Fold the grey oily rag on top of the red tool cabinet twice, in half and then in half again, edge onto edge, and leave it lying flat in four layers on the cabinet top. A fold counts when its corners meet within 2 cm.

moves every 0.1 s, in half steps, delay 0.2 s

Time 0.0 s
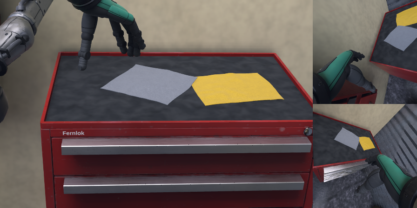C527 R480591484500600500565500576096t515488623i521606624m504606625r487607622l472604602e446565385 L415580579500600501435500424096t515512623i521394624m504394625r487393622l472396602e338590559

hold
Rm500498500
Ri498500500m500481499r500489501l500498501
Ri496500500m500456485r500458494l502476507
Ri495500500m502446462r502437467l506446496
Rm502460457r503451448l507440468
Ri498500500m502483470l505463455
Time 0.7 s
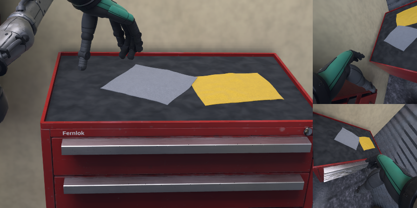C527 R480591484500600500565500576085t515488623i518605624m504571617r487575620l473588608e446565385 L415580579500600501435500424096t515512623i521394624m504394625r487393622l472396602e338590559

Rl501490466
Rm500499494l500500486
Rm500500495r500500495l500501494
hold
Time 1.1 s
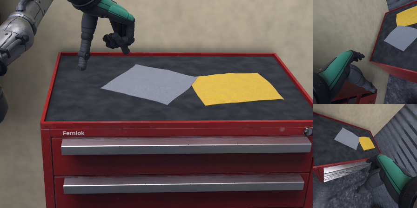C527 R480591484500600500565500576071t515488623i515605624m506543578r490540571l478538564e446565385 L415580579500600501435500424096t515512623i521394624m504394625r487393622l472396602e338590559

hold
hold
R498530500500494496500t500503501i500497501e504566508
R496560502498488492500t500505502i500495502l500500499e503622518
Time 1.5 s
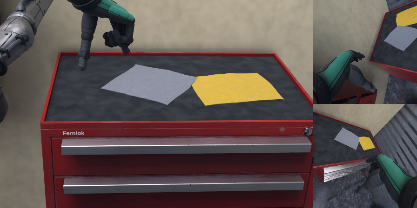C527 R480591484500600500565500576072t515488623i515606624m506543574r490540566l479539560e446565385 L415580579500600501435500424096t515512623i521394624m504394625r487393622l472396602e338590559

R497584522499480488500t500517504i500484504m500500498r500501498l500500498e501604518
R502588540497476484500t500503501i500497501m500500501r500501500l501500500e503548518
R505564556497476484500t500497499i500505499m500500501e512534533
R506534564497478484500r500500501l500500501e516556559
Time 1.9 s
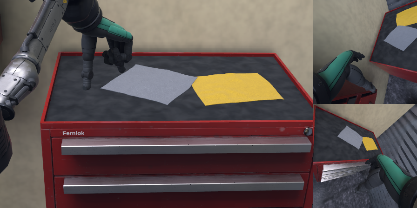C527 R480604487506600499558498582056t515498626i515594627m506543573r490540565l478539559e447581388 L416580579499600501435500424096t515512623i521394624m504394625r487393622l472396602e338591559

R508518571497480486500
R509518583497476484500
R512522599497472482500
R513524611497468478500
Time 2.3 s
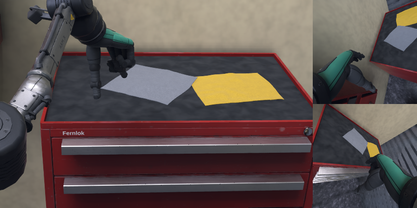C527 R482611497515599498546495589065t515492624i515600626m506543574r490541566l479539560e450591398 L415580579500600501435501424096t515512623i521394624m504394625r487393622l472396602e338590559

R515526615497468478500
R515528615497468478500
R515528615497466478500
R515528613497466478500
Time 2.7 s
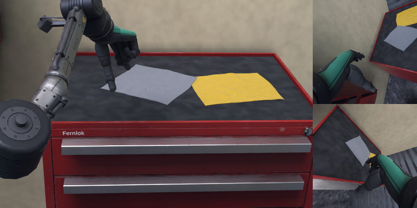C527 R485616518528596499526493596065t515492624i515600625m506543574r490541566l478539560e452600418 L416580579500600501435500424096t515512623i521394624m504394625r487393622l472396602e338590559

R515528611497468478500
R515528611499468478500
R517530611499468478500
R516540603497468478500
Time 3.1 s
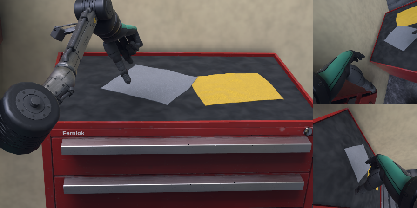C527 R490622544543590505499495600065t515492624i515600625m506543574r490541566l478539560e451602438 L416580579500600501435500424096t515512623i521394624m504394625r487393622l472396602e338590559

R515554589499472480500
R512560567499478486500
R509554547501486490500
R506534526500492494500
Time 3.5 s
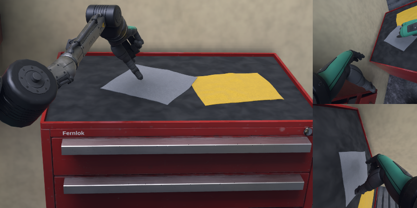C527 R493629563552585512480499598065t515492624i515600625m506543574r490541566l478539560e446599456 L415580580500600501435500424096t515512623i521394624m504394625r487393622l472396602e338590559

R504516508
hold
R500502496502500500500
hold
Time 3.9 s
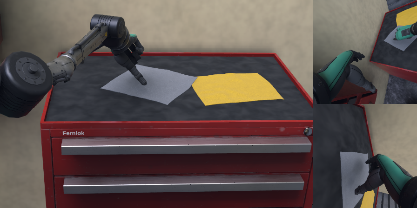C527 R494636569555582515473501596065t515492624i515600625m506543574r490541566l478539560e443598463 L416580580500600501435500424096t515512623i521394624m504394625r487393622l472396602e338590559

hold
R502502500
R502512500
R502520500
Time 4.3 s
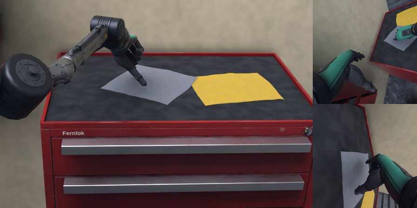C527 R494637569555582516473500596065t515492624i515600625m506543574r490541566l478539560e443599463 L416580580500600501435500424096t515512623i521394624m504394625r487393622l472396602e338590559

R500522500
R500516500
R500510500
R500506500
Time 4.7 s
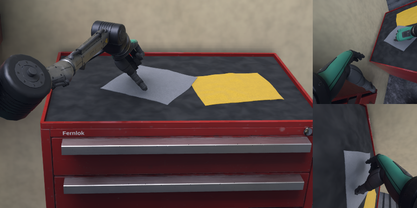C527 R494640569555582516473500596065t515492624i515600625m506543574r490541566l478539560e442600463 L416580580500600501435500424096t515512623i521394624m504394625r487393622l472396602e338590559

R500504500
R500504498
R500504498
R500504498
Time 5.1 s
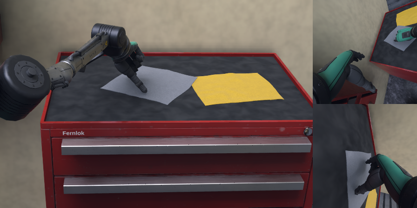C527 R494641569555582516473500596065t515492624i515600625m506543574r490541566l478539560e442600464 L415580580500600501435500424096t515512623i521394624m504394625r487393622l472396602e338590559

R500504500
hold
hold
R500500500
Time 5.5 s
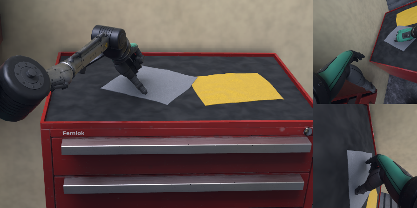C527 R495643569555582516473500596065t515492624i515600625m506543574r490541566l478539560e442600463 L416580579500600501435500424096t515512623i521394624m504394625r487393622l472396602e338590559

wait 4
R500502500
R500504500
hold
R500506500i500503499
hold
R500504500i500503499
hold
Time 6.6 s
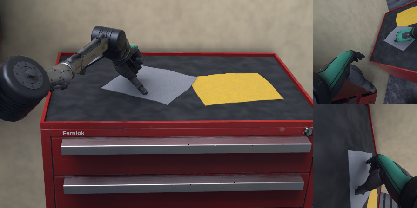C527 R494643569555582516473500596066t514491624i515601625m506543574r490541566l478539560e441600464 L415580579500600501435500424096t515512623i521394624m504394625r487393622l472396602e338590559

hold
R498504498i501503499
R489504489500504500500t502501500
R475504480500508500500
R462504470500510500500t503500500
R454504463500512502500t503500500
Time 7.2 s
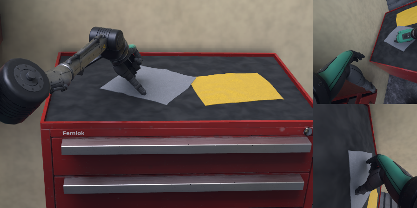C527 R493643568556582515474500597066t514492624i514602625m506543574r490541566l478539560e442601463 L415580580500600501435500424096t515512623i521394624m504394625r487393622l472396602e338590559

R448504461500514502500i501502499
R446504459500516502500t504501500
R446504459500516500500t504503500
R448504459498516500500t504503501
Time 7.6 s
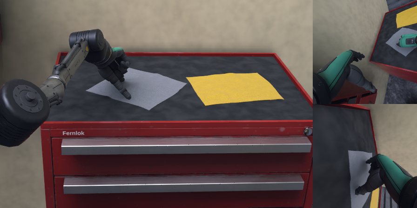C527 R484643561557582511482499598065t514492624i515601625m506543574r490541566l478539560e443607453 L415580579500600501435500424096t515512623i521394624m504394625r487393622l472396602e338590559

R450506461498514502500i501504499
R454506465500514502500t505501500
R464504472500510502500t505497499i501508497
R473504480500508502500t506497499i501506497
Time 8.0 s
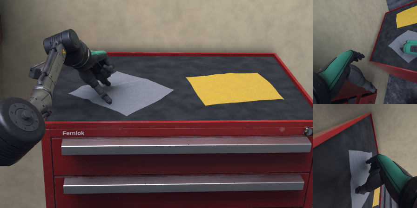C527 R474643554558582505492500600063t514495624i515603625m506543574r490541566l478539560e442613446 L415580579500600501435500424096t515512623i521394624m504394625r487393622l472396602e338590559

R487504489t507498500i501504498
Ri500501500
R498504498
hold
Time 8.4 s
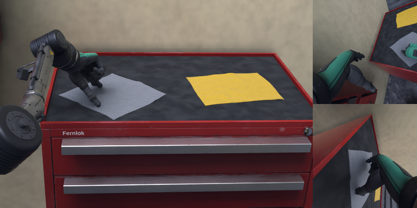C527 R469643550558582502496500600067t515492623i516605624m506543574r490541566l478539560e441615443 L415580579500600501435500424096t515512623i521394624m504394625r487393622l472396602e338590559

Ri499500500
Rt507499500
R500490502500504500500
R498470506500514498500
R493460516498526494500
R486470531497540490500t496497500
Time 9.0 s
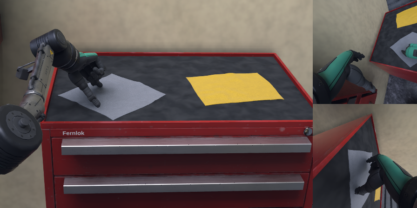C527 R469643550557582501497501600068t517492623i515606623m506543574r490541566l478539560e441615443 L415580579500600501435500424096t515512623i521394624m504394625r487393622l472396602e338590559

R483484547497550488500t494496500
R481492555497556486500
R481494555495556486500
R481498553495556486500
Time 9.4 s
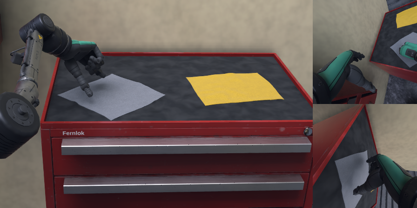C527 R468637554560579488517502598070t519490623i515606624m506543574r490541566l478539560e436614456 L416580579499600501435500424096t515512623i521394624m504394625r487393622l472396602e338590559

R483506543495550486500
R488520529497538488500e445448577
R495526514498522492500e467462546
R500516502500510496500e489482519 L500498498
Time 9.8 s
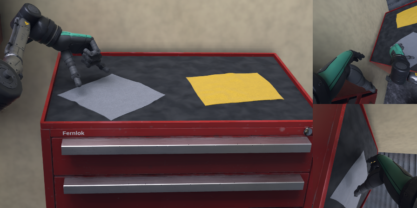C527 R464637564556572460557502582072t516488623i515606624m506543574r490541566l478539560e423606479 L416580580500600501435500424096t515512623i521394624m504394625r487393622l472396602e338590559

R500506500500502500500
hold
hold
hold
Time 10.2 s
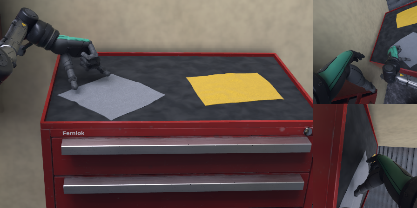C527 R464640566555570453565500576072t516488623i515606624m506543574r490541566l478539560e419601485 L415580579500600501435500424096t515512623i521394624m504394625r487393622l472396602e338590559

hold
R498504500
R498512504500502500500
R496518506
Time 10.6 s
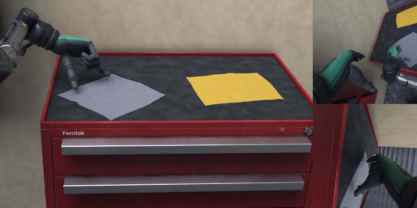C527 R464640566555570453565500576072t516488623i515606624m506543574r490541566l478539560e419601485 L415580580500600501435500424096t515512623i521394624m504394625r487393622l472396602e338590559

R498514504
R498510500
R500508500
R500508500
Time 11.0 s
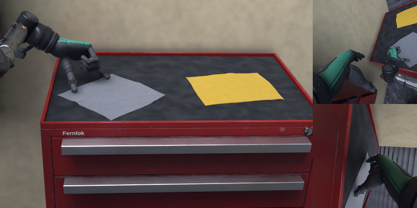C527 R463643566554570453566500576072t516488623i515606624m506543574r490541566l478539560e417600486 L415580579500600501435500424096t515512623i521394624m504394625r487393622l472396602e338590559

hold
Ri502499500
hold
Rt503500501i502499501
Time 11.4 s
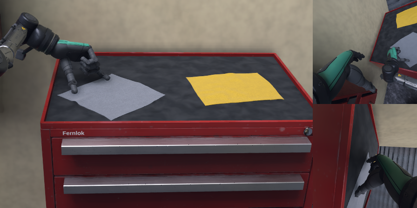C527 R463644567554570453565500576072t513488623i514606623m506543574r490541566l478539560e416600487 L415579579500600501435500424096t515512623i521394624m504394625r487393622l472396602e338590559

hold
Rt504501501i503499501
hold
Rt505501501
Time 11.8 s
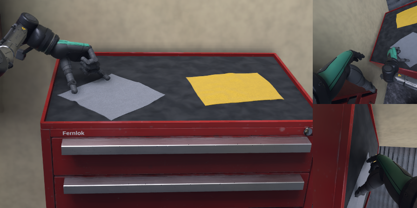C527 R463644567554570453566500576073t513487623i514606623m506543574r490541566l478539560e416600487 L415580579500600501435500424096t515512623i521394624m504394625r487393622l472396602e338590559

hold
R500506498
Rt502506502i501489502
Rt501505502
Ri500490501
Rt502505501i501493501
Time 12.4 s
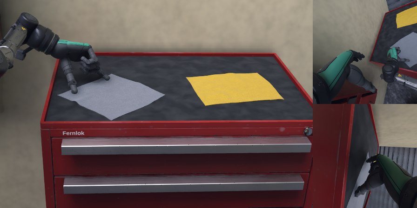C527 R463644567554570453565500576071t514488623i515604624m506543574r490541566l478539560e416600486 L415580579500600501435500424096t515512623i521394624m504394625r487393622l472396602e338590559

R502504498t502506501i501493501
Rt503506501i502493501
Rt503506500
R500506498t502505500i501494500
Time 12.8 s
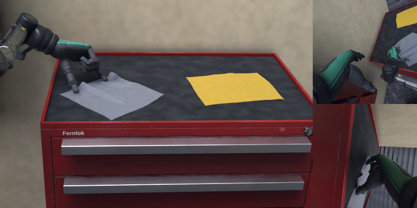C527 R463644567554570453565500576063t512492624i513596625m506543574r490541566l478539560e416600486 L415580579500600501435500424096t515512623i521394624m504394625r487393622l472396602e338590559

Rt502505500i501494500
Rt502507500i501494500
Ri502493501
Rt503507501i502493501
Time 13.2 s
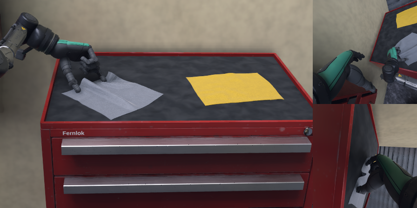C527 R463644567554570453565500576054t513498624i513590625m506543574r490541566l478539560e416600486 L415580579500600501435500424096t515512623i521394624m504394625r487393622l472396602e338590559

Rt503507501
hold
hold
R502506498t503504500
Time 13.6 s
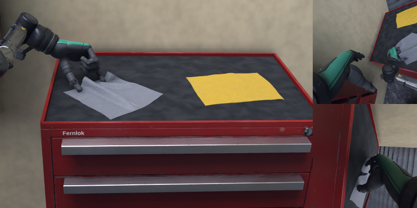C527 R463644567555569453565500576047t512504624i514587625m506543574r490541566l478539560e416600486 L415580579500600501435500424096t515512623i521394624m504394625r487393622l472396602e338590559

hold
Rt503504500i502500500
Rt502505500i501500500
R500504498
Rt502505500
R502506500t502505500
hold
Rt503504500
hold
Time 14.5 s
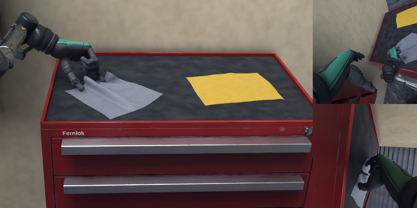C527 R463644567554569453565500576040t512510624i514587625m506543574r490541566l478539560e416600486 L415580579500600501435500424096t515512623i521394624m504394625r487393622l472396602e338590559

Rt503504500
hold
Rt503504500
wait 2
Rt503502500i502496500
Rt503506500i502492500m500500498r500500498l500500498
Rt503511500i502487500m500500497r500500497l501500497
Rt503512499i502487500m500500497
R500506498t503511499i502488499m500500497r500500497l501501497
